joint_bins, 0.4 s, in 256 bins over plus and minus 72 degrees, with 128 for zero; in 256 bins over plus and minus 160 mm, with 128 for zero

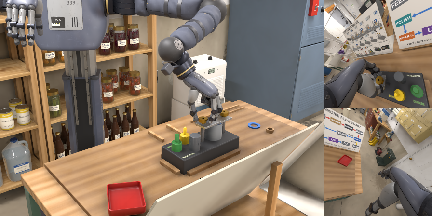R joints 113 21 -87 105 -103 91 -96, 507 -5 1224, 0 0 -100, 100 0 0, 96, tips 15 -12 123, 21 106 124, 4 106 125, -13 107 122, -28 104 102. L joints 82 68 -96 103 49 -90 110, 518 457 980, 0 0 -100, -33 -94 0, 25, tips 15 -26 125, 24 -67 126, 6 -66 125, -10 -43 56, -22 -42 51. Torso joints 763. Base. Camera 1510 294 1445, -92 4 -40, 4 100 0

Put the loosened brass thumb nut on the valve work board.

128 128 128 128 128 128 128 255 128 128 128 128 128 128 128 128 128 128 128 128 128 128 128 128 128 128 128 128 128 128 80 128 128 128 128 127 128 128 127 128 128 130 134 129 130 133 128 128 128 128
